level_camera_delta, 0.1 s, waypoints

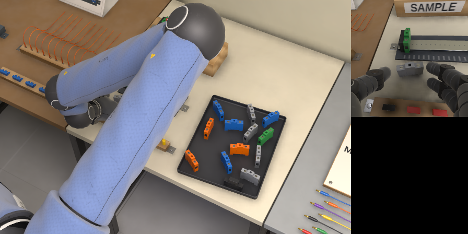R -206 1308 1037, 26 68 69, 89 11 -45, 63, tips 0 -44 177, 15 39 179, -15 43 179. Base. Camera 2181, -2 80 60, 100 2 0

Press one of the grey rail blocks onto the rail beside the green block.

R498494496500500500499t500501500i500500500m500500500 B500500500
